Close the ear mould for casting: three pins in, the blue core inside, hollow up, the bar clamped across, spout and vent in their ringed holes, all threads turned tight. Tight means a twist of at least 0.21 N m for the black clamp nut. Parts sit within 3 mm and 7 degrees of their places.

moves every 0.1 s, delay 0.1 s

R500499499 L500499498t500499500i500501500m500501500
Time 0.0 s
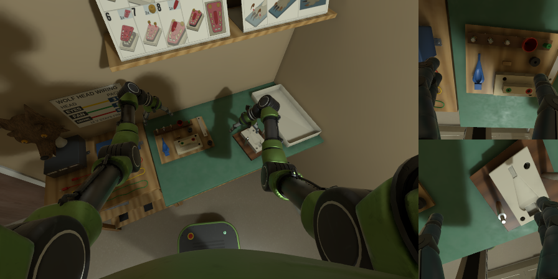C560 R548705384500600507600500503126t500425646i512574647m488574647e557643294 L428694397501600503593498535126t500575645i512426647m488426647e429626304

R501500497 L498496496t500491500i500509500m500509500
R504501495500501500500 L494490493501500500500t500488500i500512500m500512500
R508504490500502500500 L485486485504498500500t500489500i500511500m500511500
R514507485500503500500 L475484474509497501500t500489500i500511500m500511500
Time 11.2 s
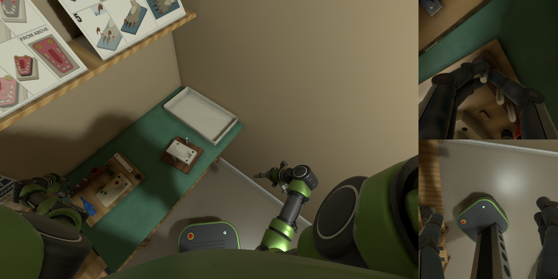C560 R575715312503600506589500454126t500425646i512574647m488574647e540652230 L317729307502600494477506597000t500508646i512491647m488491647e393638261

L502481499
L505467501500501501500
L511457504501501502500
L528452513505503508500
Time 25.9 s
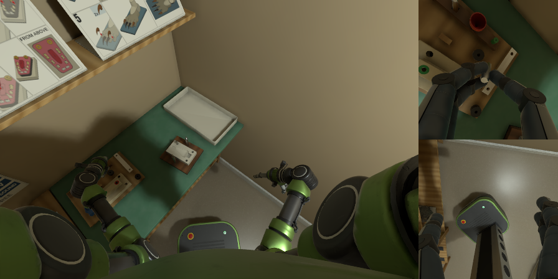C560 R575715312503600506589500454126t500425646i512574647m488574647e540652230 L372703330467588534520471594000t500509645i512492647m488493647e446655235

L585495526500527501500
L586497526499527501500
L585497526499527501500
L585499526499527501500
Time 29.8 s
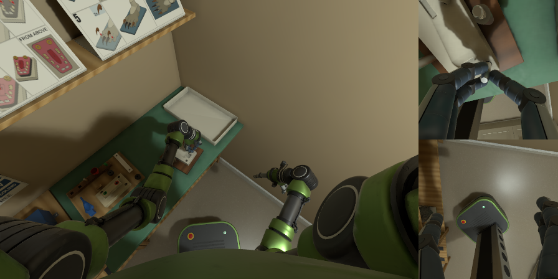C560 R575715312503600506589500454126t500425646i512574647m488574647e539652230 L476720363492600496591509539000t500509645i512492647m488493647e449648274

L500507499
L500507499
L500507499
L500506499
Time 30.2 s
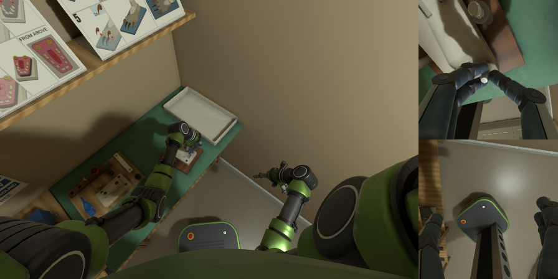C560 R575715312503600506589500454126t500425646i512574647m488574647e539652230 L476723363492600496591509540000t500509645i512492647m488493647e449648275

hold
hold
hold
L500499499
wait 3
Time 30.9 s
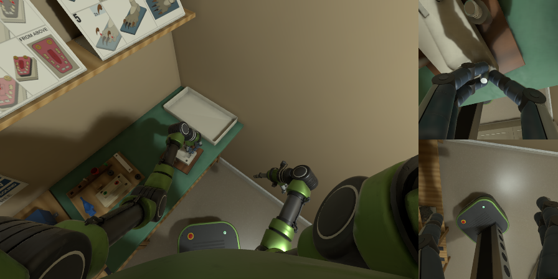C560 R575715312503600506589500454126t500425646i512574647m488574647e539652230 L476723363492600496591509540000t500509645i512492646m488493647e449647275

Lt500497499m500503499
L499501499t500499500i500501500m500500499
L499501498t500506500i500494500m500493500
L499502498t500512500i500489500m500488500
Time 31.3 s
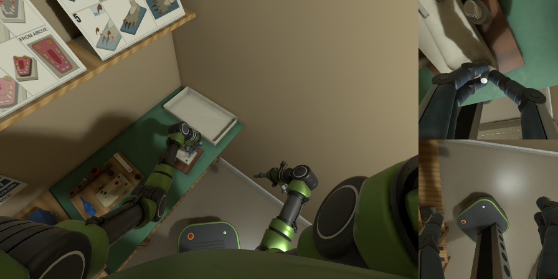C560 R575715312503600506589500454126t500425646i512574647m488574647e539652230 L476723363492600496591509539001t500509645i512491647m488492646e449647275

Lt500512500i500488500m500487500
Li500491500m500491500
Li500496500m500496500
hold
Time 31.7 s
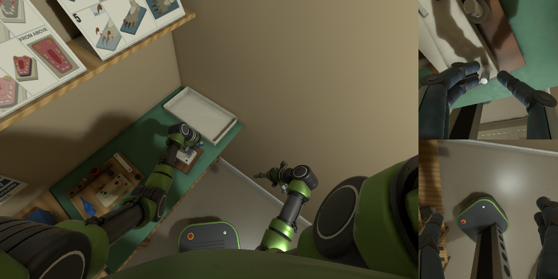C560 R575715312503600506589500454126t500425646i512574647m488574647e539652230 L476724363492600496591509539025t500521645i512479646m488479646e449648275

L500498499
L500493499
L499484499
L497472498
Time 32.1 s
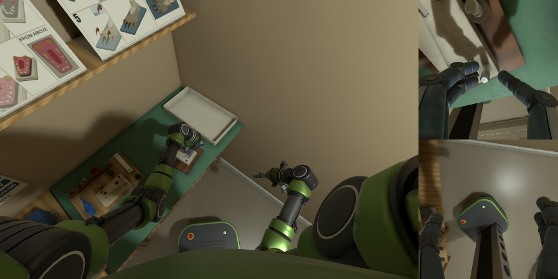C560 R575715312503600506589500454126t500425646i512574647m488574647e539652230 L476723363492600496591509539026t500522645i512479646m488479646e449648275

L493460497501500500500
L476457492507498499500
L456460486514495498500
L437469479523491496500
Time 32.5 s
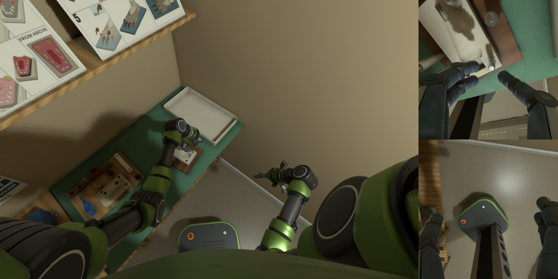C560 R574715312503600506589500454126t500425646i512574647m488574647e539652229 L472712362492600499591507540026t500522645i512479647m488479646e448649272

L427477474531487496500
L421484472535484496500
L420489472535481498500
L419492473528478499500
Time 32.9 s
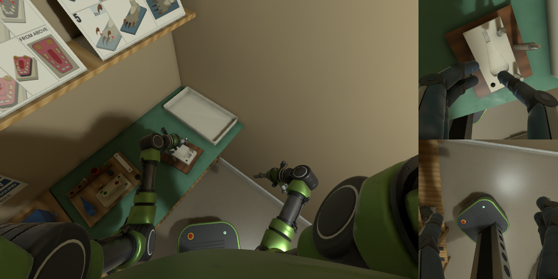C560 R575715312503600506589500454126t500425646i512574647m488574647e540652230 L451705356496596529585488551026t500522645i512479647m488479646e443655248

L419495474520476501500
L419497476511476501500
L419499476506476501500
L418501476503476500500
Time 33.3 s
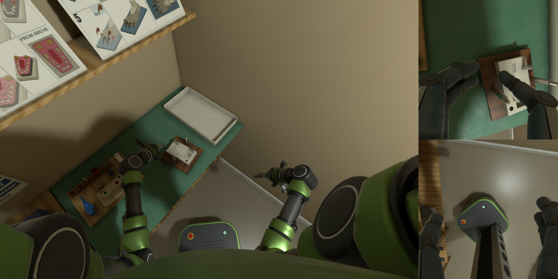C560 R575715312503600506589500454126t500425646i512574647m488574647e540652230 L426703349487588546571476566026t500522645i512479647m488479646e445655230

L418502476501476500500
L418503476501476500500
L418504476501476500500
L418505476501476500500
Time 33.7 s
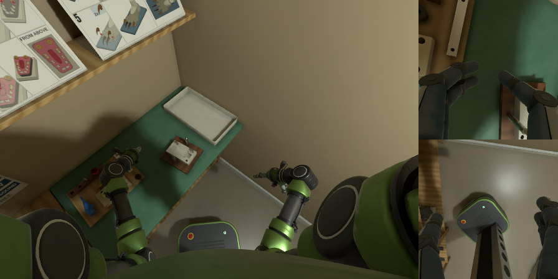C560 R575715312503600506589500454126t500425646i512574647m488574647e540652230 L401703342477587543552473581026t500522645i512479647m488479646e448655229

L418506476501476499500
L418506476497476496500
L418508477492476492500
L417509478485477486500
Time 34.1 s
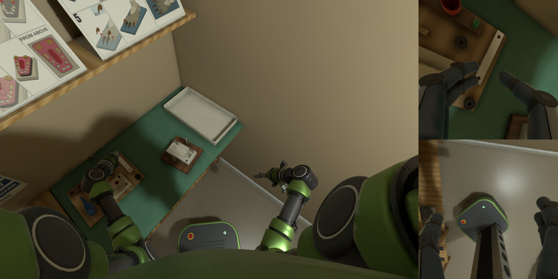C560 R575715312503600506589500454126t500425646i512574647m488574647e540652230 L376705335469588536530473591026t500522645i512479647m488479646e447655234

L416511479479478481500
L416513479476480477500
L419515479475483475500
L429517480479487479500
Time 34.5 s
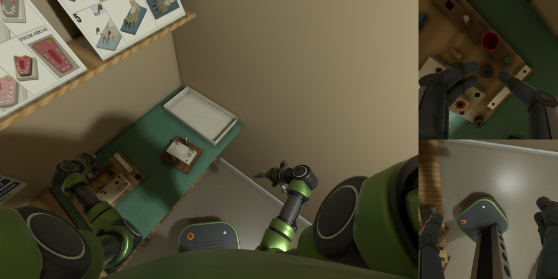C560 R575715312503600506589500454126t500425646i512574647m488574647e540652230 L350710329483598512504489599026t500522645i512479646m488479646e430654249

L442519483485492484500
L460520487
L477519491496498496500
L490514495
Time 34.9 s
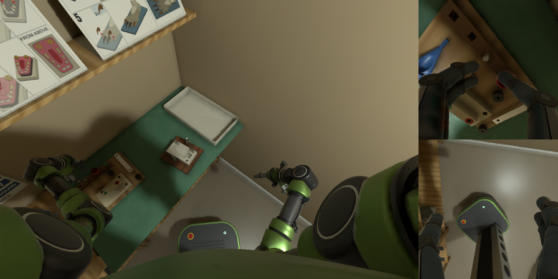C560 R575715312503600506589500454126t500425646i512574647m488574647e540652230 L334716324500600495495505600026t500522645i512479646m488479646e408645262

hold
hold
hold
hold
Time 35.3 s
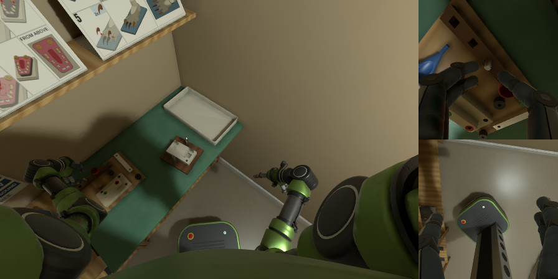C560 R575715312503600506589500454126t500425646i512574647m488574647e540652230 L331719323500600494494506600026t500522645i512479647m488479646e403643264

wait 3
L502499499
hold
L502499500
hold
hold
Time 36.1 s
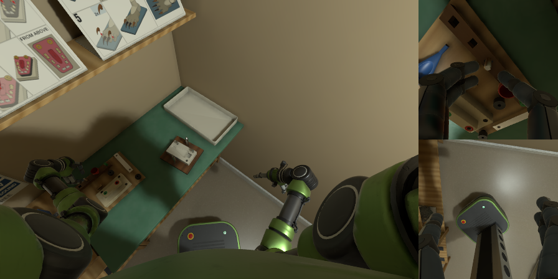C560 R575715312503600506589500454126t500425646i512574647m488574647e540652230 L332719323500600494494506600026t500522645i512479646m488479646e404643264

L501498499
hold
L501500499t500498500i500501500m500501500
L502505499i500502499m500502499
L502512499t500499500i500501500m500501500
L502519499i500501500
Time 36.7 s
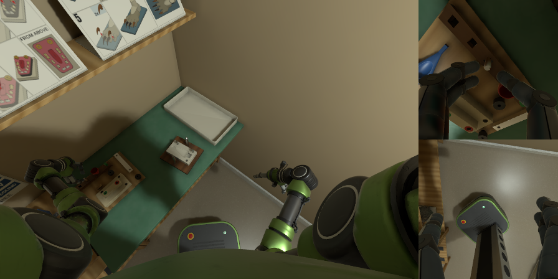C560 R575715312503600506589500454126t500425646i512574647m488574647e540652230 L332720323500600494494506600023t500521645i512480646m488480646e404643264

L501522499t500498500i500502500m500501500
L501520499t500500501i500500501m500500501
L501515499500500500500t500498500i500502500m500502500
L501509499t500499500i500501500m500501500
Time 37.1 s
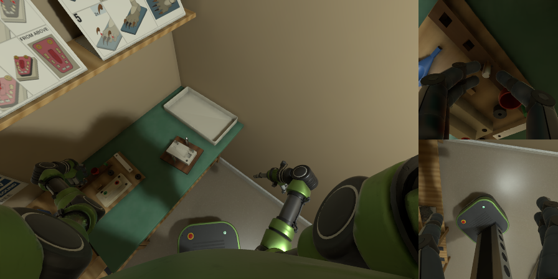C560 R575715312503600506589500454126t500425646i512574647m488574647e540652230 L332727323500600494494506600022t500520645i512481647m488480647e402642265

Lt500498499i500502499m500502499
Lt500499500i500501500m500501500
Lt500498500i500502500m500501500
Lt500498500i500502500m500502500
Lt500498499
Lt500496500i500504500m500504500
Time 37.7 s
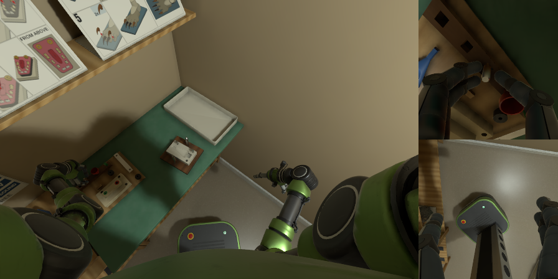C560 R575715312503600506589500454126t500425646i512574647m488574647e540652230 L332729323500600494494506600016t500517645i512484646m488483646e401641266

Li500504500
Lt500497501i500504501m500504501
Lt500496500i500504500m500504500
Lt500496500i500505500m500505500
Lt500495500i500506500m500505500
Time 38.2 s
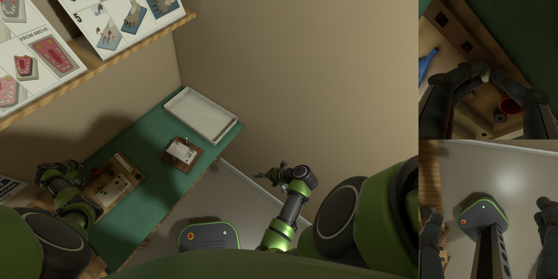C560 R575715312503600506589500454126t500425646i512574647m488574647e540652230 L332729323500600494494506600008t500512645i512488647m488487647e401641266

Lt500496500i500505500m500505500
Lt500501500i500500499m500502500
Lt500497498i500503498m500502498
hold
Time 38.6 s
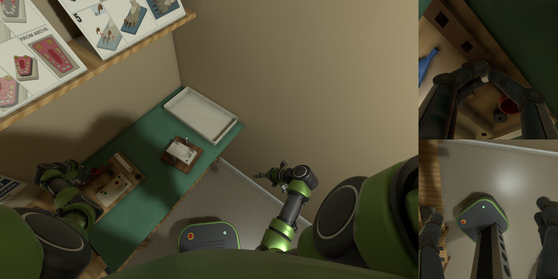C560 R575715312503600506589500454126t500425646i512574647m488574647e540652230 L332729323500600494494506600002t500510646i512491647m488491647e401641266

Lm500502499
hold
hold
L501491499i500503499
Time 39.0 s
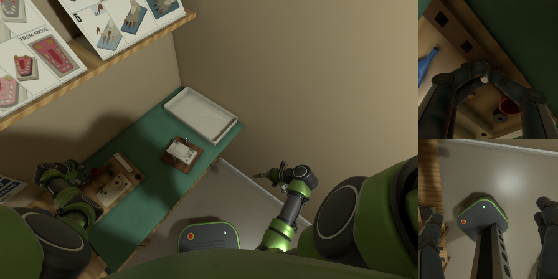C560 R575715312503600506589500454126t500425646i512574647m488574647e540652230 L332729323500600494494506600001t500510645i512491647m488491646e401641265

L502481499
L504467500501500501500
L511456501502501502500
L527451503506505508500
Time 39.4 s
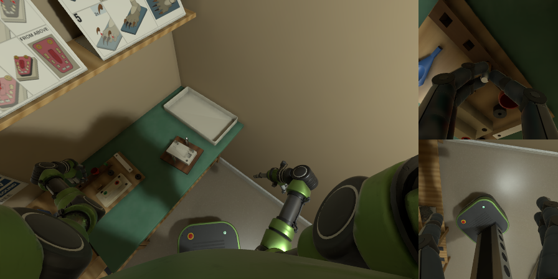C560 R575715312503600506589500454126t500425646i512574647m488574647e540652230 L332724323500600494494506600001t500510645i512492646m488491646e403642264

L546452506511509514500
L562459507517515521500
L572465509520520525500
L577471509520525527500
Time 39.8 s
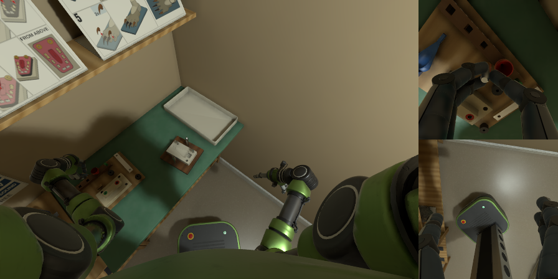C560 R575715312503600506589500454126t500425646i512574647m488574647e540652230 L342710325488599504502496600001t500510645i512492646m488491646e419651256

L579476510518529526500
L581480512513532520500
L582482513506533514500
L583484515501534510500
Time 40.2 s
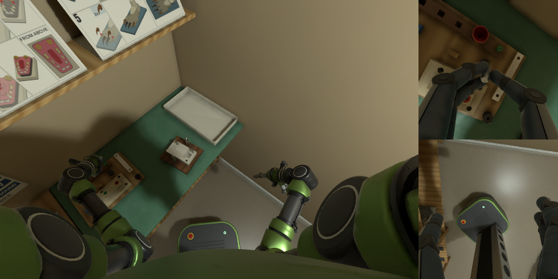C560 R575715312503600506589500454126t500425646i512574647m488574647e539652230 L365702329467590529533482593001t500510645i512492646m488491646e442655240

L584486515497534507500
L584489515496535506500
L584490515495535506500
L584492515496535505500
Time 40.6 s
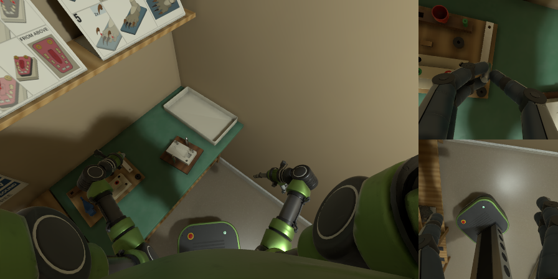C560 R575715312503600506589500454126t500425646i512574647m488574647e540652230 L391697334470587539564488576001t500510645i512492646m488491646e449655231

L585493515496535505500
L585495515495536504500
L585496516492536504500
L583498517485535503500
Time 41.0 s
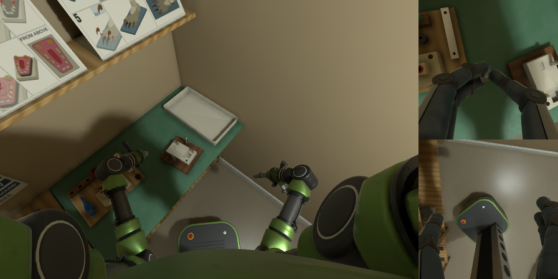C560 R575715312503600506589500454126t500425646i512574647m488574647e540652230 L416695339480587544588496548001t500510645i512492646m488491646e448654228

L581500517477534502500
L580503518470531502500
L580507519466528502500
L578516518468522502500
